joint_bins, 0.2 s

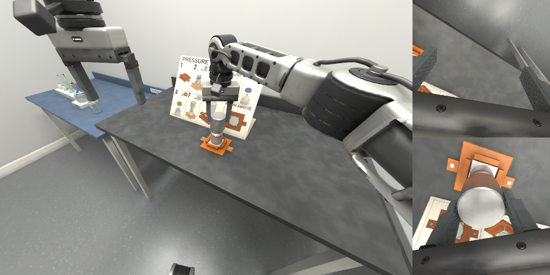R joints 97 -9 -86 39 -88 97 -142, 547 39 131, 0 0 -100, -17 98 0, 56. L joints 143 54 -116 104 123 -100 46, 380 260 267, 0 0 -100, 0 100 0, 110. Torso joints 334. Base. Camera 124 14 396, 75 12 -65, 16 -99 0

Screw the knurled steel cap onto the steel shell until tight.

124 130 127 133 127 125 130 106 128 128 128 128 128 128 128 255 128 128 128 128
